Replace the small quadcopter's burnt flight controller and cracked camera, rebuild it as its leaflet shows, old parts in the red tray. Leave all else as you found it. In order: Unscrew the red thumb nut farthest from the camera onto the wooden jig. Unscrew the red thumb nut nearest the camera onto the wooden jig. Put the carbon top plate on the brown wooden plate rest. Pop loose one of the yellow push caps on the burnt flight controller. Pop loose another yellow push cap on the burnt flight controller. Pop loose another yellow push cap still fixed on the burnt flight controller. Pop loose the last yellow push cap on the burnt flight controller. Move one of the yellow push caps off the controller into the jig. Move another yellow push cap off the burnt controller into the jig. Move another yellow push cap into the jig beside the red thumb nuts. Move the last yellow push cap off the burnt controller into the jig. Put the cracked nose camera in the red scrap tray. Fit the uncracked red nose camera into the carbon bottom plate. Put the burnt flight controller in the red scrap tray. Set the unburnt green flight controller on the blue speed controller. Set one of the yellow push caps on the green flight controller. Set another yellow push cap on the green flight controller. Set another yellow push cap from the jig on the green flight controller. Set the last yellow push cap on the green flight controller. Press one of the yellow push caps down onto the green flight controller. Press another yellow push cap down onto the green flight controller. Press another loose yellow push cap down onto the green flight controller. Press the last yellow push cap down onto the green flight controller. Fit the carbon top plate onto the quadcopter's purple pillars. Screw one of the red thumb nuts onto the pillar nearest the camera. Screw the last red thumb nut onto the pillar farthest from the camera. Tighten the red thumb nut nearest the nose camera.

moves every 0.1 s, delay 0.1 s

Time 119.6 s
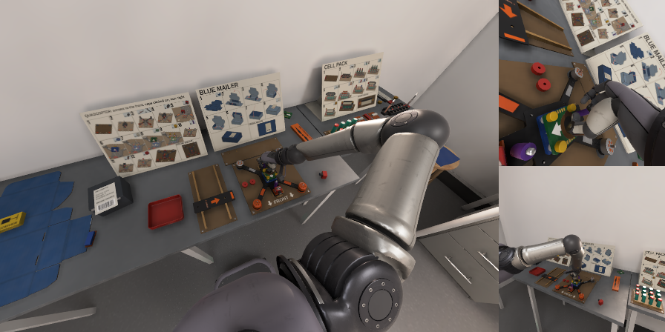C556 R518657349495600504427494568012t514521591i514556592m505537562r492534555e576559301 E478555

R517499504497573498500t500502499i500497499m500500501r500499500e473488513
R517499503497570498500t501508498i501494498m500500498r500500498e471494515
R516500502497564498500t500498501i499505502m500500501r500500501e471498515
R513499501498553498500i499505502
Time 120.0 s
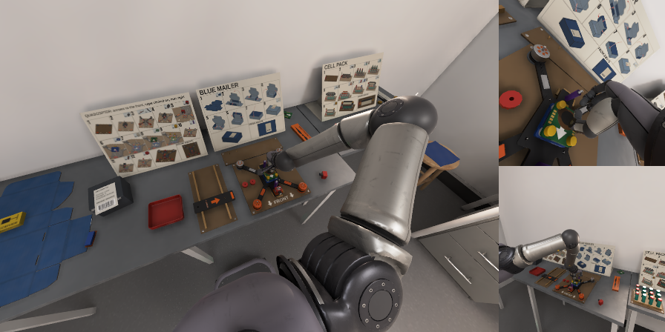C556 R523657351499600502493498600003t515527589i515549589m505537561r492534554e569555304 E478555

R509500501498542499500
R505500500499529499500t500498501
hold
R501499499500508500500
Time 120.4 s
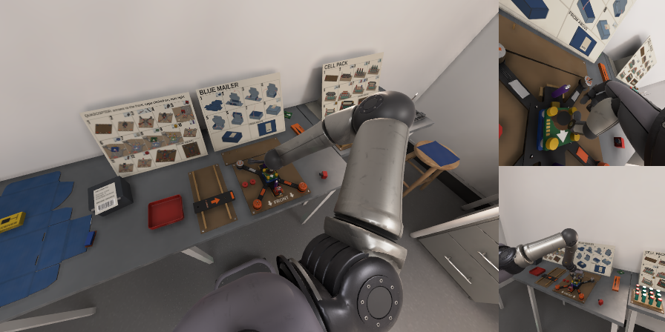C556 R526657351500600500536500593010t514523590i514555592m505536562r492534556e562555308 E478555

R500499499500503500500
hold
hold
R499500499
R499504500
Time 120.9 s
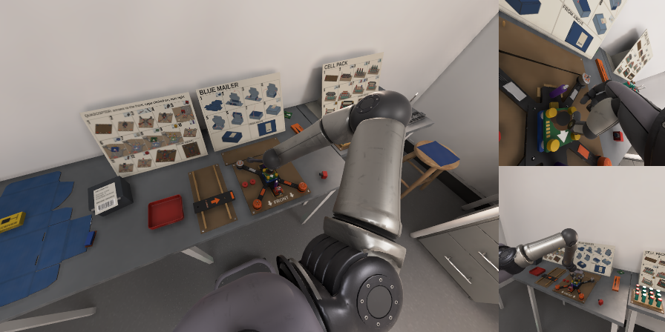C556 R527657351500600500541500591010t515523591i514555592m505536562r492534556e560555308 E478555

R499509500500499500500
R499512500
R500513499
R500511499
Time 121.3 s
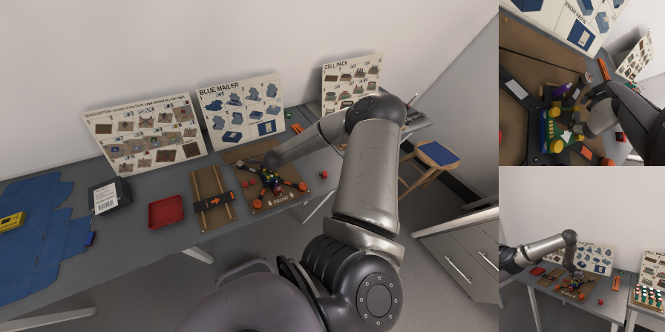C556 R527660352500600500540500592010t515523591i514555592m505536562r492534556e560556309 E478555

R500509499t500504500i500496500
Rt500505500i501495500
Ri501495500
Rt500498500i501495500
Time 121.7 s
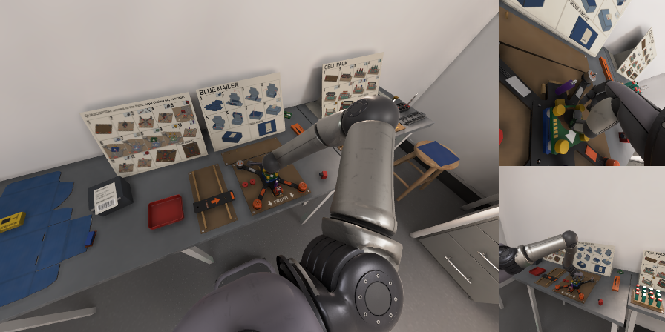C556 R527662352500600500540500592005t514526590i515552592m505536562r492534556e559559310 E478555

Rt500500499i500497498
Rt501508496i501491494m500500498r500500498
Rt502515493i503487491m500500497
Rt502516493i503486491r500500497
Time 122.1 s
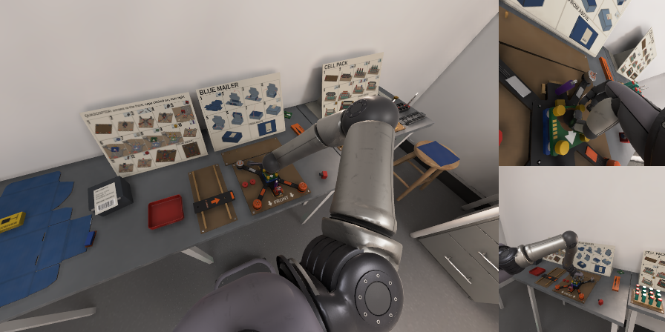C556 R527662352500600500540500592004t514526589i515550591m505537561r492534555e559559310 E478555

Rt502516493i503484491m500500497
R499500498504500498500r500500498
R499500498507500497500i503484490m500500497r500500498
R499500498510500495500r500500498
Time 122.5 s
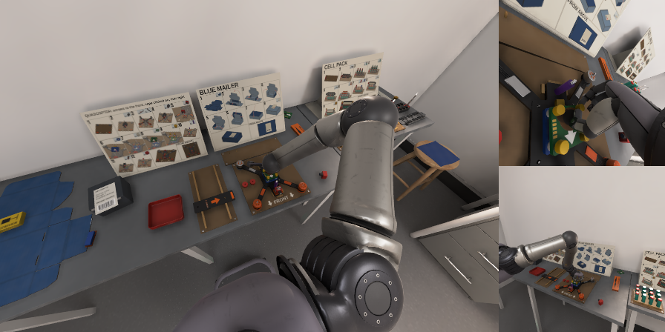C556 R527662352501600502540498592003t515528590i516550592m505537558r492534552e558559311 E478555

R498499498511500495500
R499499498511500495500m500500498r500500498
R499499498510500496500
Rt503514494i503484490m500500498r500501498
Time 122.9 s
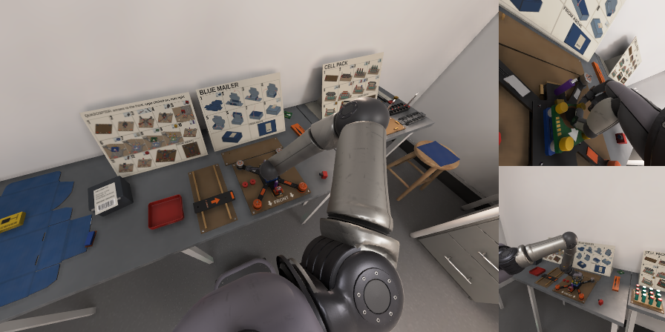C556 R527662352506599513540486591000t514530588i516548591m505537555r492534550e556560312 E478555

Rm500501498
Rr500501499
Rt503514493r500501499
hold
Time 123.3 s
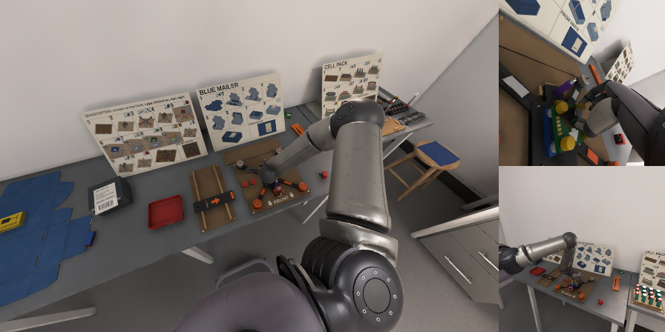C556 R527662352508598517539481590000t514530589i515548592m505538553r492535548e555561312 E478555

hold
Rt501507497i502491495
Rt500500501i500499500
Rt500498500i499501500
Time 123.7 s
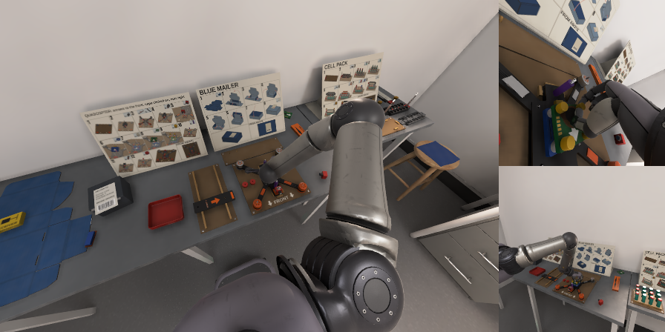C556 R527662352508598517539481590001t514530589i516548592m505538553r492536547e555561312 E478555

Rt500497500i499502499
Rt500496500i500503499
Rt500493501i500507499m500499502r500499502
Rt500491502i499507500m500500505r500499504
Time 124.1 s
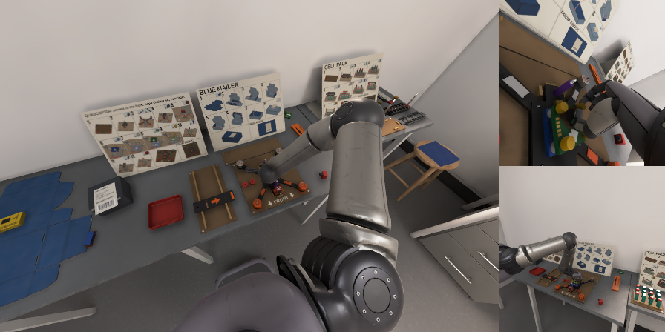C556 R527662352508598517539481590005t514527589i515552592m505538553r492535547e555561312 E478555

Rt500491502i499504500m500500505r500499505
R499501499t500492502m500500505r500499505
Rt500493502i500499500m500500504r500499504
R499501499497500501500t500494502m500499503
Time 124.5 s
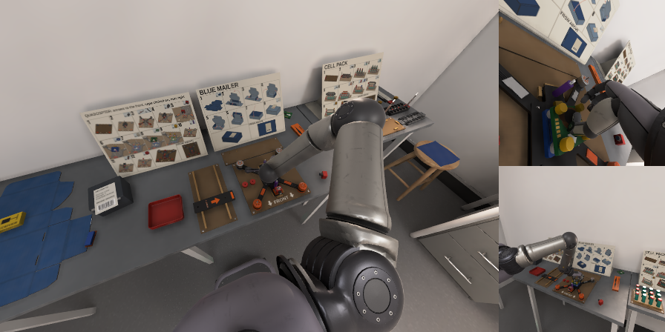C556 R527662352507598517539481590013t514521589i514557592m505537559r492534553e555561312 E478555

R500501500491500503500m500500502
R500495500489501505500t501495502
R500486499491503504500
R500482497495512503500t500502501i500499500
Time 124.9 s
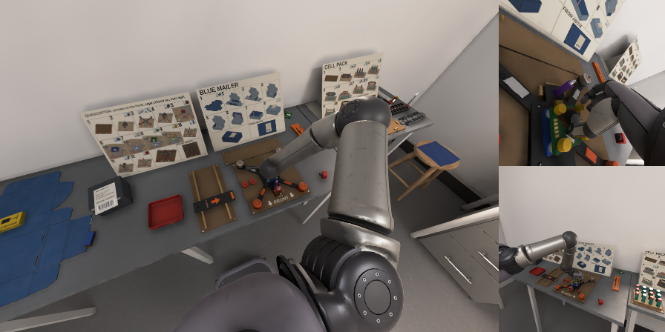C556 R527661352504599509540490591017t514517591i514557592m505537562r492533555e556560311 E478555

R501484493497527502500t500505500e496495500
R502491490498545502500t500506499e486504506
R503496487498559502500t500502499i500498500e482512509
R503498484498568502500t500506497i501493497m500500499r500501499
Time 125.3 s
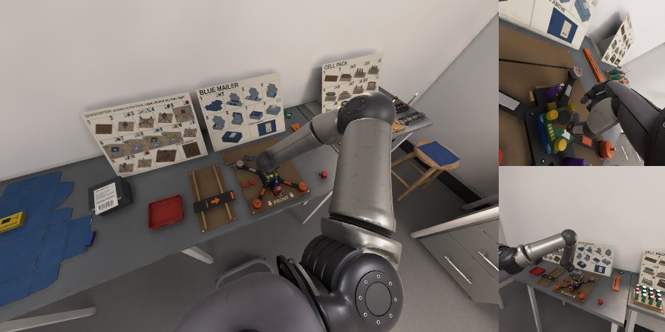C556 R527657350503600505566494575012t514521591i514556592m505537562r492533555e556557311 E478555

R504499482498573502500t500501499i500498499m500500501r500500501
R503499481499571502500t500501501i500502501m500500501r500500501
R503499483499565502500
R502499486500554502500t500500501
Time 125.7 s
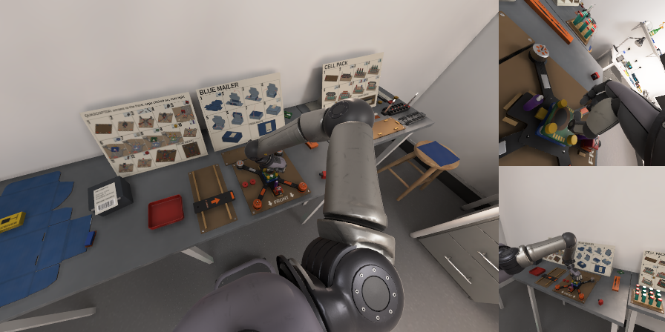C556 R529657345502600501600498509009t514524590i515554591m506537563r492534555e551562313 E478555

R502499489500543502500
R501499492500530501500
hold
R500499497500508500500
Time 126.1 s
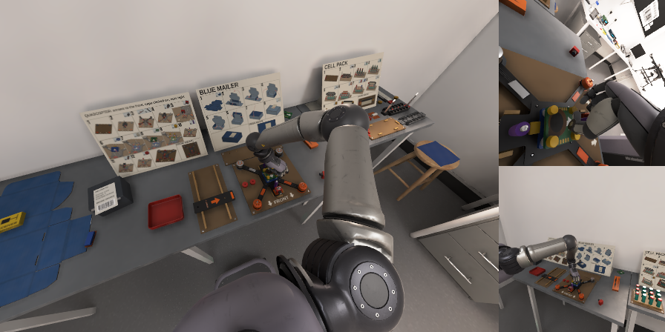C556 R530657342500600500593500464009t514524591i515555592m506537563r492534556e551566314 E478555

hold
hold
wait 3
R500504499
R500509498500500501500
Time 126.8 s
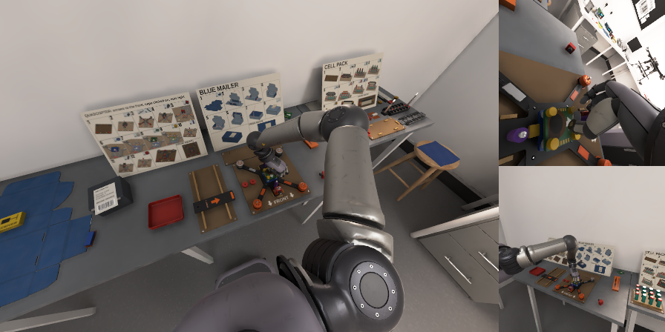C556 R530657341500600500592500460009t514524591i515555592m506537563r492534556e551566314 E478555

R500513498
R500514499
R499511499
R499509499t500504500i500495500
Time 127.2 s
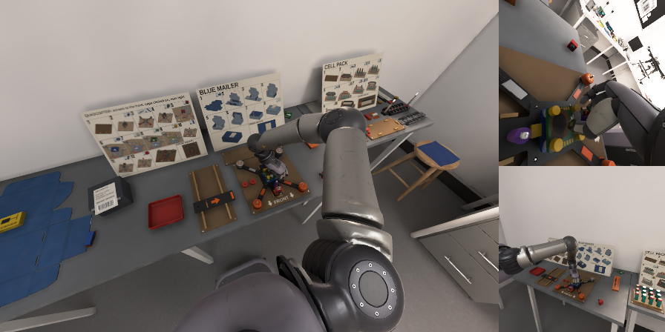C556 R530660341500600500592500460009t514524591i515555592m506537563r492534556e551568314 E478555

Rt500505500
Ri500494500
Rt500498500
Rt501503497i502493496m500500499r500500499
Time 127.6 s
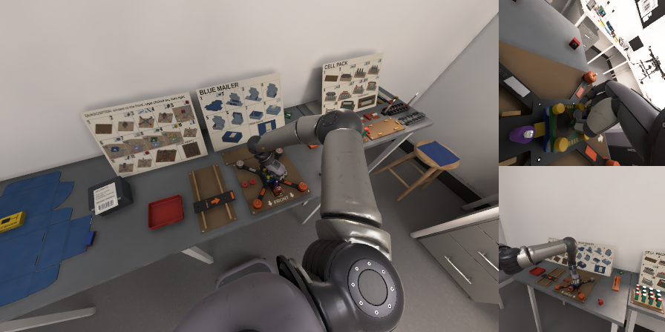C556 R530662341500600500592500460005t514527591i515552592m506537563r492534556e550569315 E478555

Rt502511494i503488492m500500497r500500497
R499501499500500499500t502517491i503485489
R499500501499500496500t502515493m500500497r500500497
R499499501497500493500t502516493i500484490m500500497
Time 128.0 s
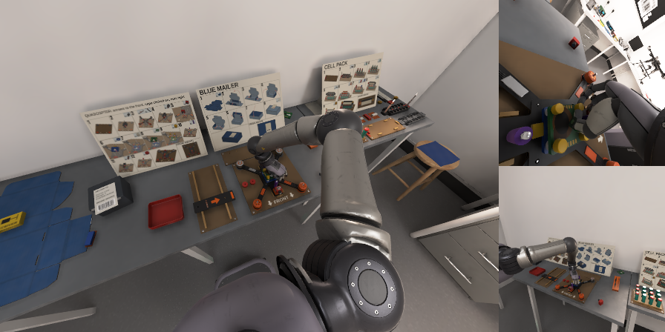C556 R530663341500600500592500460003t514528589i518549591m506537560r492534553e550569315 E478555

R498499501496500490500r500500498
R498499500495500489500t504515493m500500497r500500498
R498499500495500489500
R498499500496500491500t504514493i503482488m500500498r500500498
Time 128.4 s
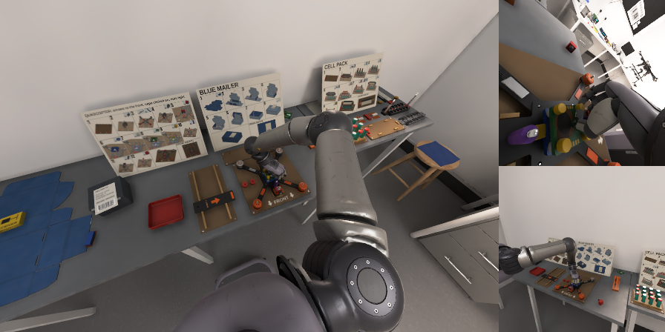C556 R530662341509600496591491460001t513530589i516550592m506537557r492534551e545571316 E478555

R498499500497500494500m500500498r500501498
hold
hold
R499499500500500499500t505513494i504482486m500501498r500501499
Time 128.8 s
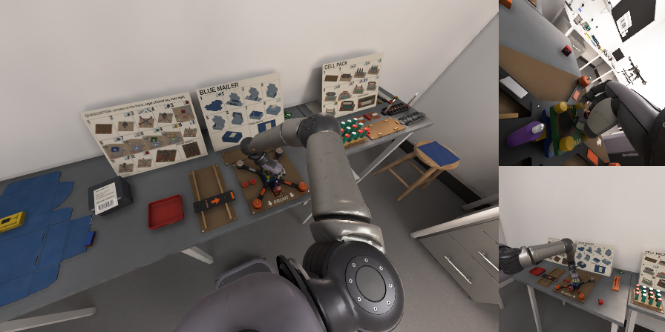C556 R530662341517598493590482461000t513530588i515549593m506537554r492534548e541573317 E478555

hold
hold
Rt504514493i504484489r500501499
R500500500
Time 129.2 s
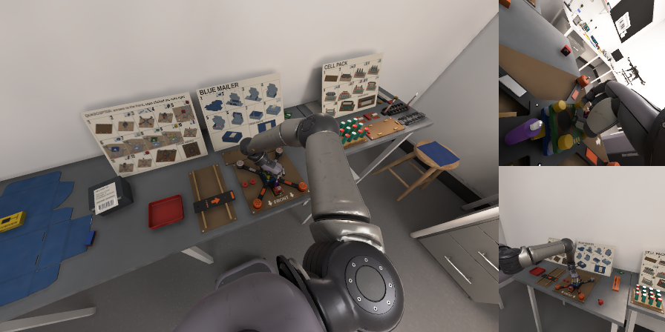C556 R530662341517598492590481461000t514531589i516547591m506538552r492535547e540573317 E478555

hold
hold
hold
Rt502511495i503487491
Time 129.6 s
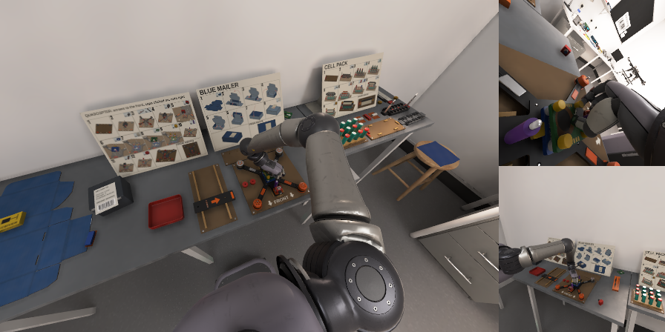C556 R530662341517598493590481461000t515531589i516547591m506538552r492536547e540573317 E478555

Rt501504498i501494497
Rt500499500i500501500
Rt500498500i500502500
Rt500497500i500502499
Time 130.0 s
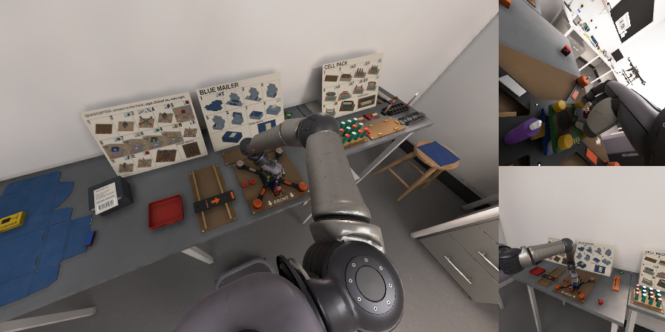C556 R530662341517598493590481461000t514530589i515548592m506538552r492536547e540573317 E478555

Rt501496500i500503499
Rt500492501i499508499m500499504r500499503
Rt500490502m500499505r500498505
Rt500490502i499504500m500500505r500498506
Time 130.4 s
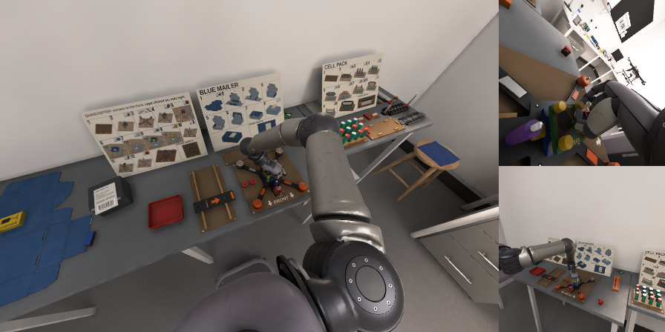C556 R530662341517598493590481461006t514527588i515553591m506538553r492536547e540573317 E478555

Rt500492502m500500505r500499505
R498501499500500500500t500493502m500500505r500500504
R499501500502500505500
R500500500504500511500t500495502r500500501
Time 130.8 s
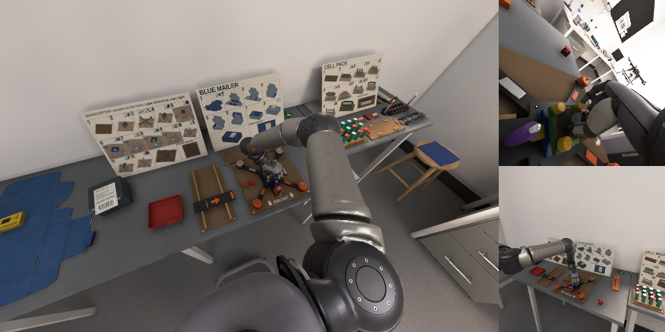C556 R530662341517598493590482461015t514520589i514557591m506537560r492534554e541573317 E478555

R501494500505500511500
R501486500t500497502
R500477499t500501501
R499471499t500506500
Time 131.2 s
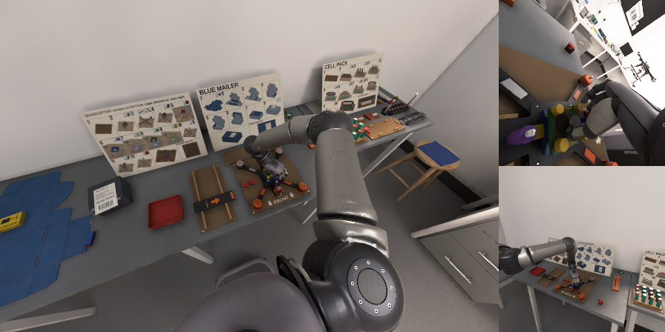C556 R530660341507600497591492460019t514516591i514557591m506537562r492534555e546569315 E478555

R498473500501500504500t500506499
R498478502502500506500
R498486502503500507500
hold
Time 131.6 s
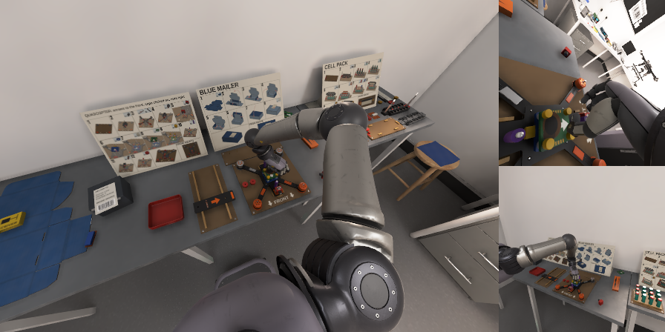C556 R530653342504600498592496460013t514521591i514557591m506537562r492534555e551564314 E478555

R498496500501500502500
hold
R499499499
hold
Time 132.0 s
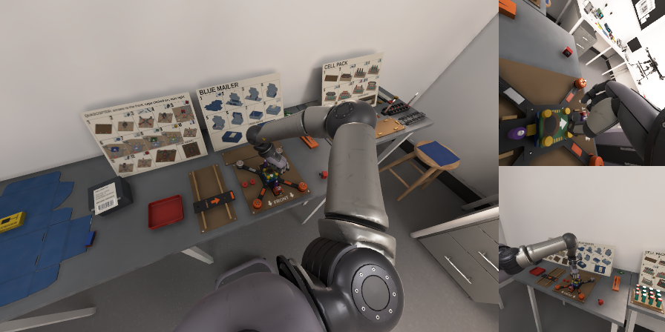C556 R529651342500600500592500460013t514522591i514557591m506537562r492534555e553563313 E478555

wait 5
R500499499i500501502m500500501
Rt501496506i500506508m499500509
Rt500484513i501518513m498507526
Rt501473512i503526510m499530538
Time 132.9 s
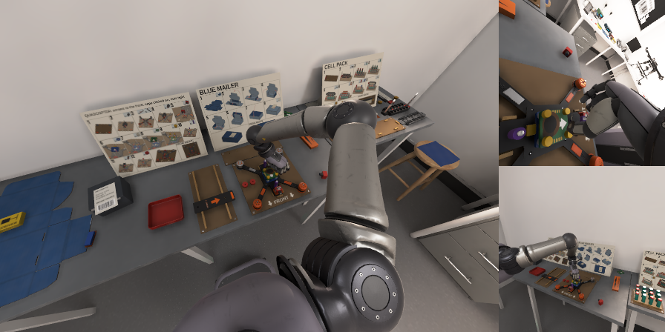C556 R529651342500600500592500460017t514519595i514562597m505536568r492534555e553563313 E478555

Rt499473506i505523504m500551532
Rt498483500i505513500m501538516
Rm502525502
Rm501510499
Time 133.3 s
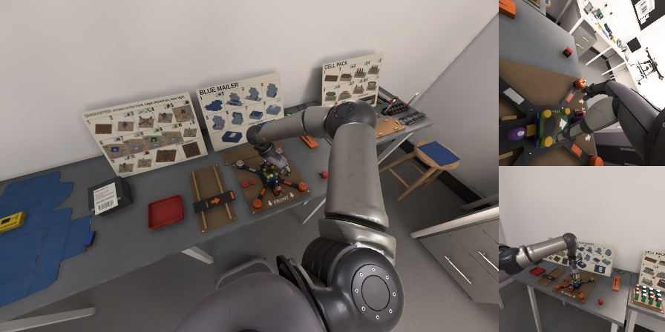C556 R530651342500600500592500460080t513491604i519589604m505582606r492534555e553563313 E478555

hold
hold
R499502499t500512501i500493501m500492500
R499503499t500516501i500488501m500488500
R499503499t500514501i500487500m500488500
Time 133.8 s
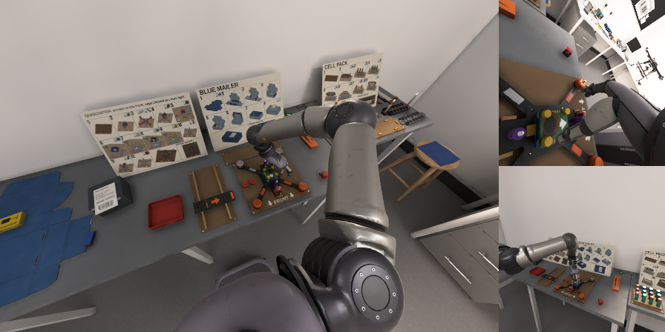C556 R529651342500600500592500460080t513493604i520587605m505587605r492534555e553563313 E478555

R500502499t500512500i500489500m500488500
Rt500514500i500489500m500488500
Rt500513500i500488500m500488500
Rt500510500i500488500m500488500
